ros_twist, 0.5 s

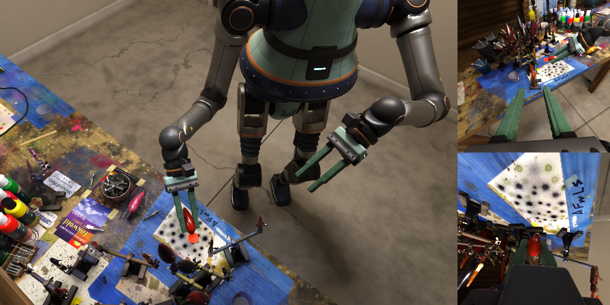R 491 -404 82, 78 11 -61, -23 97 -12, 23. L 474 -125 238, 35 -75 -57, -93 -36 -9, 34. Camera 785 -380 842, -55 12 -82, 14 99 5

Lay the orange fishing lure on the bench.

right_twist: {linear: {x: 0.000, y: -0.009, z: -0.095}, angular: {x: 0.20, y: 0.02, z: -0.14}}
right_gripper: {position: 0.018}
left_twist: {linear: {x: 0.000, y: 0.000, z: 0.000}, angular: {x: 0.00, y: 0.00, z: 0.00}}
left_gripper: {position: 0.034}
